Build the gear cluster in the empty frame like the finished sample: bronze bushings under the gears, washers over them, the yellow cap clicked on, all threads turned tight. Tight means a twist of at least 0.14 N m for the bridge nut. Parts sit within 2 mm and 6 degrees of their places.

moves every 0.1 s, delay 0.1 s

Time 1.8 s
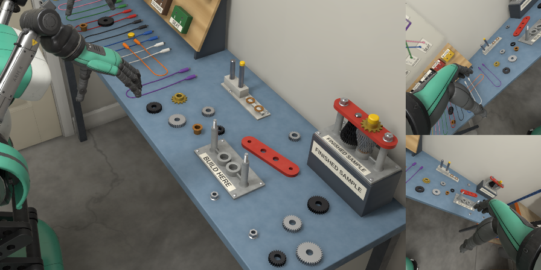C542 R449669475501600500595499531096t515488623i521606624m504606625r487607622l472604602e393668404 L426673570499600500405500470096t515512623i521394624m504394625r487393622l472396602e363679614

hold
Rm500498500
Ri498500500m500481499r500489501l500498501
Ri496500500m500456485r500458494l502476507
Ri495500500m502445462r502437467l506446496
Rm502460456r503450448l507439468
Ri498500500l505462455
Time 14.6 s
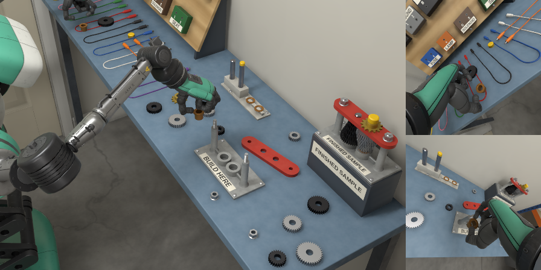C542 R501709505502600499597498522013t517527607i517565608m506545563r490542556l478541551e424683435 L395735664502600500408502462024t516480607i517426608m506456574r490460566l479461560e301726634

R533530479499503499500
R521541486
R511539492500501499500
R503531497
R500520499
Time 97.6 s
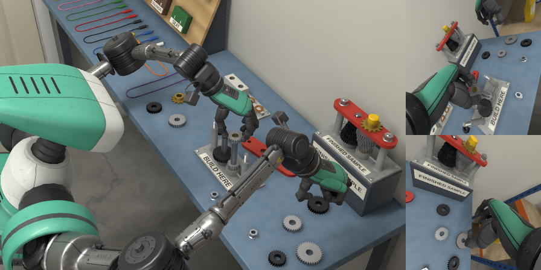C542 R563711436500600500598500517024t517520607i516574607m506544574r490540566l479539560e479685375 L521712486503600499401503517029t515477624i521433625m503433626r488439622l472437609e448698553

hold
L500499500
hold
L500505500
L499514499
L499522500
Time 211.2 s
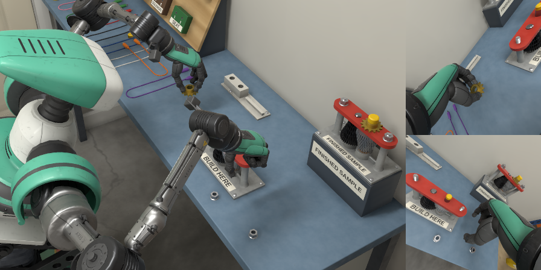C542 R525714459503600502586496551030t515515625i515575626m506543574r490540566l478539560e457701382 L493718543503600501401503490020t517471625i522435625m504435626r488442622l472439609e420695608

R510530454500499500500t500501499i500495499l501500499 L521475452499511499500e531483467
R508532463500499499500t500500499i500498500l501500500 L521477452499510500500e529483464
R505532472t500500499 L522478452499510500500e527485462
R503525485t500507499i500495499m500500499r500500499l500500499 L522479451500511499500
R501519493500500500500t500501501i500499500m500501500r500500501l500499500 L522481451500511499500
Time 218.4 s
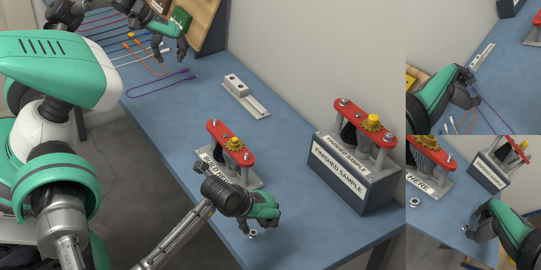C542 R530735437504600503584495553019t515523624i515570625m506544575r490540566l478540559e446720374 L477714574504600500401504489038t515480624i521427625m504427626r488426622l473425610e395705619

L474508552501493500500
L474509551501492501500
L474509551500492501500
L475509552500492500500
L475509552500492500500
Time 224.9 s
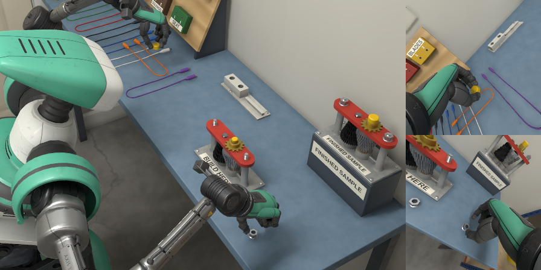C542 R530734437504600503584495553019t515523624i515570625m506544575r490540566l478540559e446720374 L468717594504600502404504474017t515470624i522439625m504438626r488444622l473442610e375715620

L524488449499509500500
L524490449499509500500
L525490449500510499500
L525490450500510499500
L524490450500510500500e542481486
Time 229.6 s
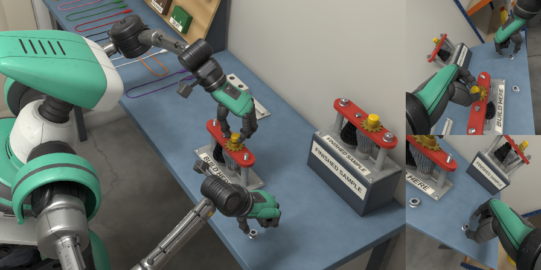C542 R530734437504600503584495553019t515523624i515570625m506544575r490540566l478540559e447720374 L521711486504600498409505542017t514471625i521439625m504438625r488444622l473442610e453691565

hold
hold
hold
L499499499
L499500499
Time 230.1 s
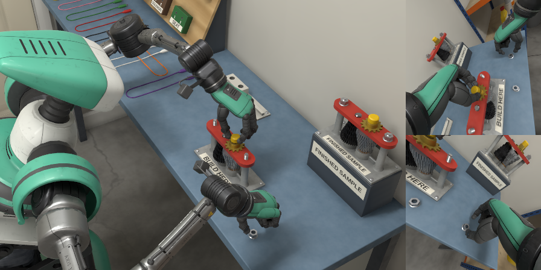C542 R530734437504600503584495553019t515523624i515570625m506544575r490540566l478540559e447720374 L521712486504600498409504541017t514471625i521439625m504439625r488444622l473442610e452691565

L500502499
L500502500
hold
Lt499492498m501504499
L500500500
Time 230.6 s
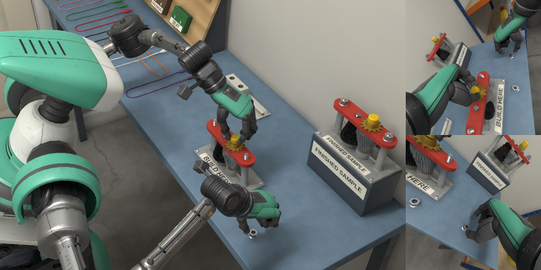C542 R530734437504600503584495553019t515523624i515570625m506544575r490540566l478540559e447720374 L521713486504600498409505542017t514471625i521439625m504439625r488444622l473442610e452691565

hold
hold
hold
Lt500496499i500501499m500502499
Lt501500500i500501500m500501500
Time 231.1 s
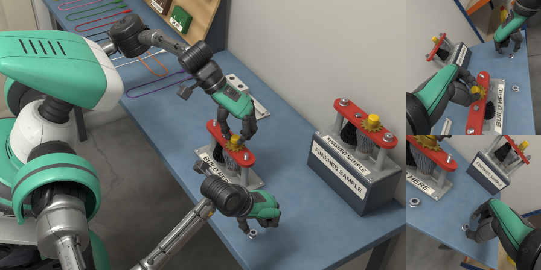C542 R530734437504600503584495553019t515523624i515570625m506544575r490540566l478540559e447720374 L521713486504600498409505542017t513471625i521439625m504438626r488444622l473442610e452691565

Lt500501500i500499500m500499500r500499500l500499500
Lt500501500i500498500m500498500r500498500l500498500
Lt500502500i500497500m500497500r500497500l500497500
Lt500503500i500497500m500497500r500496500l500496500
Lt500506500i500493501m500493500r500491500l500489500
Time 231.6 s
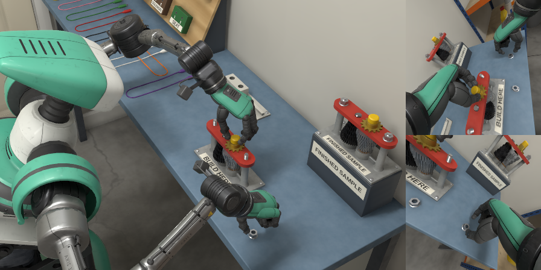C542 R530734437504600503584495553019t515523624i515570625m506544575r490540566l478540559e447720374 L521713486504600498409505542022t514473625i521437625m504436626r488442622l472440610e453691565

Lt501503499i500494500r500491500l500489500
Li500495500m500497500r500490500
hold
hold
hold
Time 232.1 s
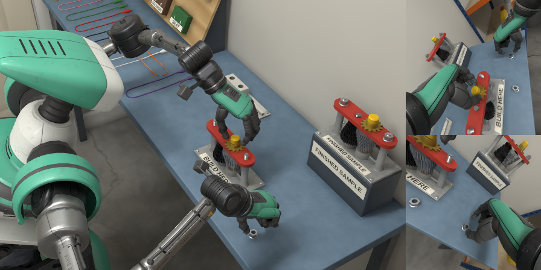C542 R530734437504600503584495553019t515523624i515570625m506544575r490540566l478540559e447720374 L521713486504600498409505542032t515477624i521430625m504430626r488429622l472428610e453691565

L499493500
L499482500
L499478500
L499486500
L500496500
hold
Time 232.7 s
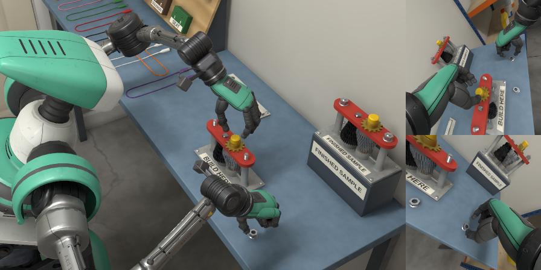C542 R530734437505600503584495553019t515523624i515570625m506544575r490540566l478540559e447720374 L520706486504600498409505542032t515477624i521430625m504430626r488429622l472428610e452689563

hold
Lt501499501
Lt515493501i501489501m500495501
Lt539476493i502465497m500480504r499488502l499495499
Lt550456478i504440482m500451499r497461498l495485498
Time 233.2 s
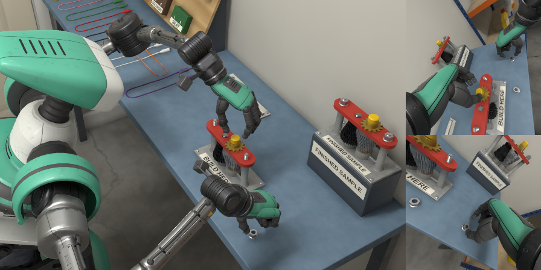C542 R530734437504600503584495553019t515523624i515570625m506544575r490540566l478540559e447720374 L521706485504600498409505542032t518476625i521427626m504429626r488429622l472428610e452689563

Lt536443462i505444474m500435485r496443487l490463488
Lt502441456i503465476m500443475r497448480l490460481
Lt490462470i502486487m500468479
Lt494484486i500497497m500492493r499489491
Lt499499500i497511511m500509507r499495495l499495495
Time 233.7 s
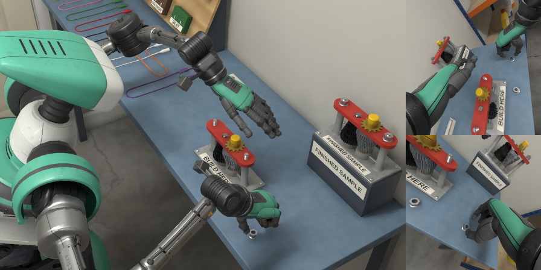C542 R530734437504600503584495553019t515523624i515570625m506544575r490540566l478540559e447720374 L521706485504600498409505542030t561400576i526359599m504351607r483362605l461383591e452689563

Lt498515510i491540526m499544520r500520512l500505504
Lt487528514i491572526m500587502r504571512l505540515
Lt474540507i495577513m502589464r507595478l514574496
Lt467540495i499551501m503556449r506571450l515568468
Lt475530492i501521497r503527457l505538461
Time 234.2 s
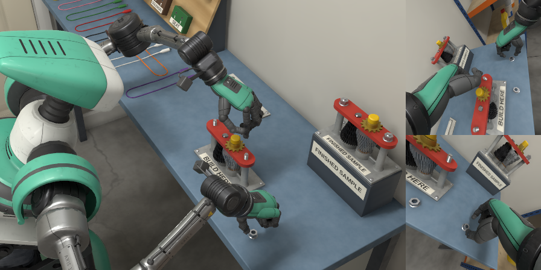C542 R530734437504600503584495553019t515523624i515570625m506544575r490540566l478540559e447720374 L521706486504600498409505542000t541432589i516437628m505450597r488449601l473441597e452689563

Li500504499r501504482l504509476
Lt494504496i500504499m500500497r500501494l504500492
L499500501t497502498i500504499r500500495l502500495
L498502503498500496500l501499496
L496504505496500492500t499501499
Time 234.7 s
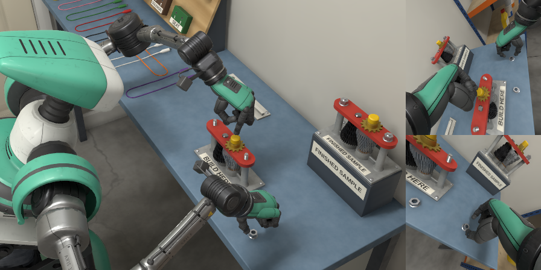C542 R530734437504600503584495553019t515523624i515570625m506544575r490540566l478540559e447720374 L521706486504600498409505542000t522455581i517450625m506456575r490461568l478462562e452689563

L495505507496500489500
L495505507496500490500
L497506504497500494500
L499506501e497501508
L500506499
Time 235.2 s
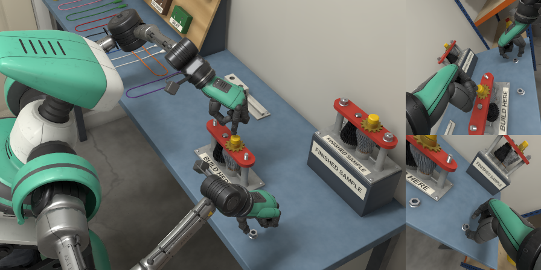C542 R530734437504600503584495553019t515523624i515570625m506544575r490540566l478540559e447720374 L519709488518598491411520541000t521456581i517452625m506456575r490460566l478461560e450692574

L499505499
L499507500
L500508501
L501510501
L501511501
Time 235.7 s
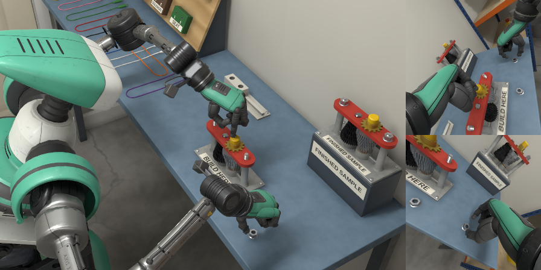C542 R530734437505600503584494553019t515523624i515570625m506544575r490540566l478540559e446719374 L519711488519598491411521541000t521456581i517452625m506456575r490460566l478461560e450692575

L501511501501500501500
hold
hold
L501503500
L501496500i500501500
L501488500
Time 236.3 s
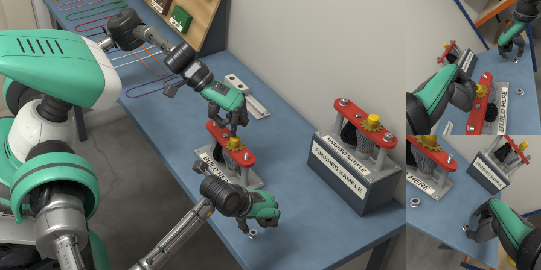C542 R530734437505600503584495553019t515523624i515570625m506544575r490540566l478540559e446719374 L519711488520598490411522541000t521456581i517452625m506456575r490460566l478461560e450692575

L500482500
L498485500i500499500
hold
hold
hold
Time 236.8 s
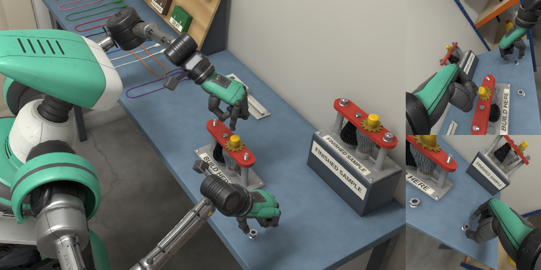C542 R530734437505600503584494553019t515523624i515570625m506544575r490540566l478540559e446719374 L519706488519598491411521541000t521456580i518454624m506456575r490460566l478461560e449690573

L500500500i500498501
hold
hold
Lt500500508i499491503
Lt498508529i497472504
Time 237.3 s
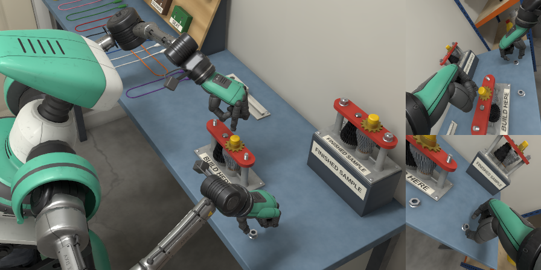C542 R530734437504600503584495553019t515523624i515570625m506544575r490540566l478540559e446719374 L519706488519598491411521541000t521456580i518453624m506456575r490460566l478461560e449690573

Lt495532542i497455502l501500500
Lt495551533i499453498
Lt497545514i500466495l501500500
Lt498528500
Lt499511498i500493498
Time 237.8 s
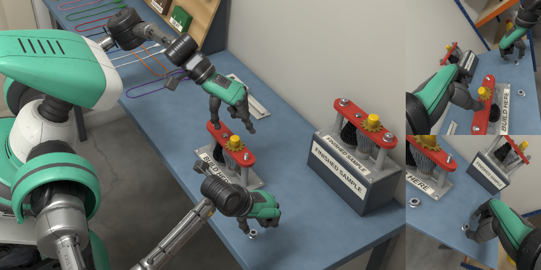C542 R530734437504600503584495553019t515523624i515570625m506544575r490540566l478540559e446719374 L519706488519598491411521541057t516501625i515401626m506456575r490460566l478461560e449690573

hold
hold
L494502487500499501500t500497501i500503501
L488507474501496503500t500491501i500508501
L482517462502493506500t500489501i500511501e504489470
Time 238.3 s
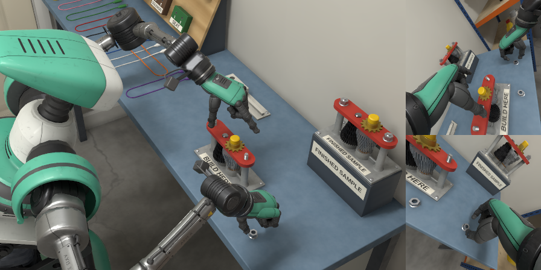C542 R530734437504600503584495553019t515523624i515570625m506544575r490540566l478540559e446719374 L519706487518598491411520540071t515511623i515395624m506456575r490460566l478461560e450690572

L481527460503491507500t500488500i500512500
L483538463503491508500t500489500i500513500
L486544470503492507500t500488500i500514500e506501470
L490546480502494505500t500487500i500513500e504503482
L494541488501496503500t500488500i500512500
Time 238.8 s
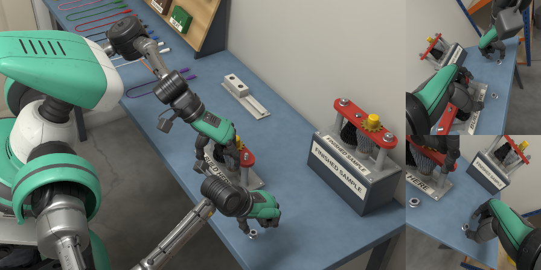C542 R530734437504600503584495553019t515523624i515570625m506544575r490540566l478540559e447720374 L511719470508600497405509529045t515495624i515413625m506456575r490460566l478461560e453688556

L497532495t500490500i500510500
L499521499t500491500i500504500
L500510500t500498500i500503500
Lt500497500
Li500503500m500500499
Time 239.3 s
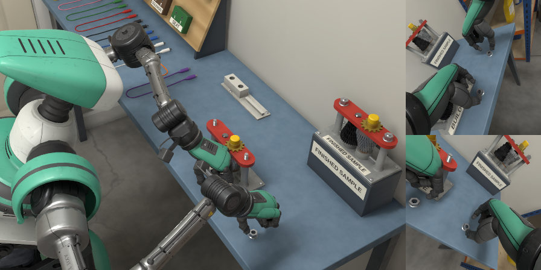C542 R530735437504600503584495553019t515523624i515570625m506544575r490540566l478540559e446719374 L509736466505600499403505525021t515478625i515428625m506456575r490460566l478461560e455691554

Lt501493499i501508499m500500497r500499498l501499498
Lt500498500i499501500m501500500r500499500l501500500
Lt500501500m500500501r500500501
L499499500
Li500499500
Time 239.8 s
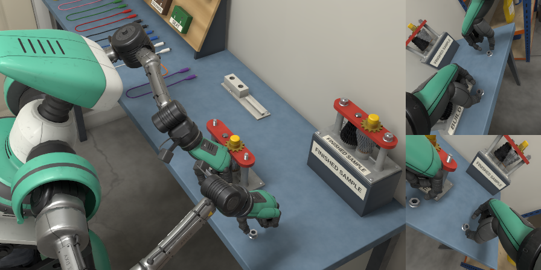C542 R530734437504600503584495553019t515523624i515570625m506544575r490540566l478540559e446719374 L509736466505600499403505525015t515475624i516432625m506457573r490459565l479461559e455691554

hold
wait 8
L500500500500493500500
L499501500500487500500
L499502500500484500500
L499502501500483500500
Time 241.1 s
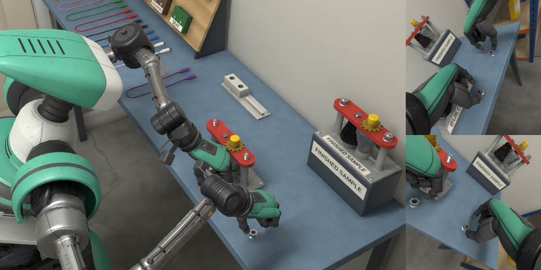C542 R530734437504600503584495553019t515523624i515570625m506544575r490540566l478540559e446719374 L508736466505600499401505516018t515477624i515430625m506456574r490460566l479461560e455691552

L499503501500483500500e497493484
L499503501500483500500
L499505500500485500500
L499508500500487500500
L500512500e504509493
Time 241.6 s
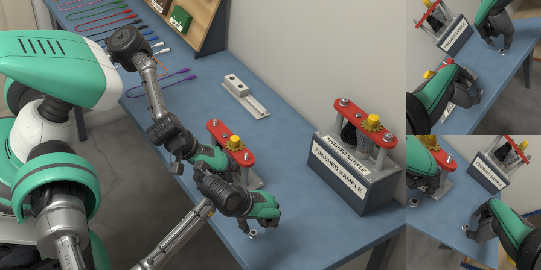C542 R530734437504600503584495553019t515523624i515570625m506544575r490540566l478540559e446719374 L508738466505600500401505488018t515477624i515430625m506456574r490460566l479461560e454689545

L500513500501497500500e506514498
L500509500e505512500
hold
L500503500
hold
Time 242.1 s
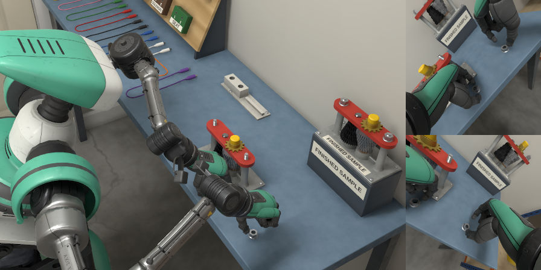C542 R530734437504600503584495553019t515523624i515570625m506544575r490540566l478540559e446720374 L508742466505600501402505481018t515476624i515430625m506456574r490460566l479461560e455693543

hold
L500502500t500495500i500505500
L500501500t500489500i500510500
Lt500488500i501511500
L500501500t500496500i500501500
Lt500495498i500505498m500500499r500500499l500500499
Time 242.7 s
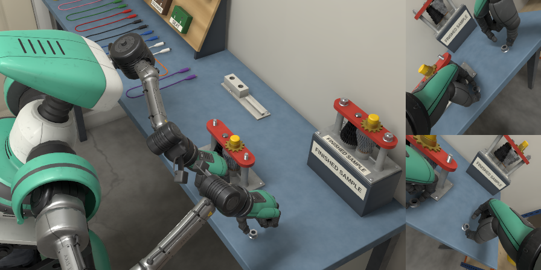C542 R530734437504600503584495553019t515523624i515570625m506544575r490540566l478540559e446720374 L508742466504600501402505481007t515470625i516439625m506457574r490460566l479461560e455693543

Lt501491497i501509497m500500497r500500497l500500497
Lt501489497i502511497
Lm500500497r500500497l501500497
Lm500500497r500500497l501499497
Lm500500497
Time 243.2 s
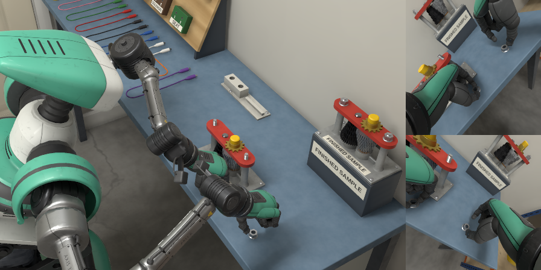C542 R530734437504600503584495553019t515523624i515570625m506544575r490540566l478540559e446720374 L508742466505600501402505481005t515468624i516441625m506456571r490460563l479461557e455693543

Lm500500497r500500497l500500498
Lm500500497r500499497l500500498
hold
Lm500500497r500499498l500499498
hold
Lm500500497r500499498
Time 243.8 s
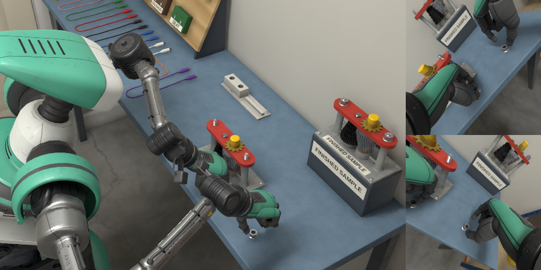C542 R530734437504600503584495553019t515523624i515570625m506544575r490540566l478540559e446720374 L508742466505600501402505481005t515468624i517441625m506456566r490459558l479460553e455693543

L500498500
L500487501m500499498l500499499
L500473502t502489497r499499499
L500459505500497500500
L500451509500495500500e490480499
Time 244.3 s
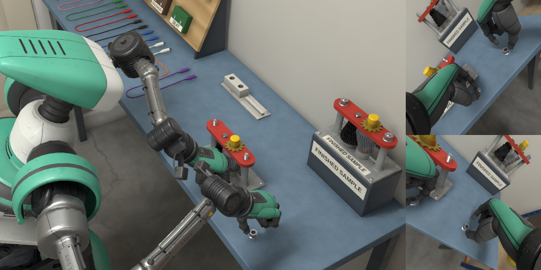C542 R531734437504600503584495553019t515523624i515570625m506544575r490540566l478540559e447720374 L508737467505600501402505481005t515468624i516441625m506455563r490458556l478459551e455691543

L500449516500491500500e485472499
L500451522500488500500e483471501
L500458528500485500500e485476503
L500465531500483500500
L501474533500482500500
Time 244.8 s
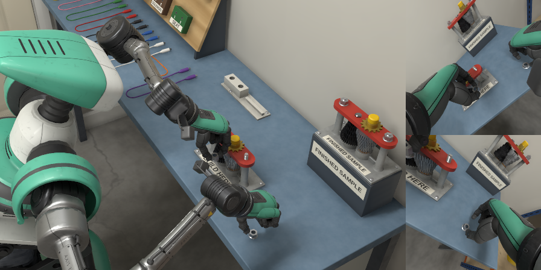C542 R530734437504600503584495553019t515523624i515570625m506544575r490540566l478540559e446720374 L508713475505600502407505465005t516468624i516441625m506455562r490458556l478458551e448679543

L501480533500482500500
L501487533501482500500
L501490533501481500500
L500495533501482500500
L500499532500482500500e497496510
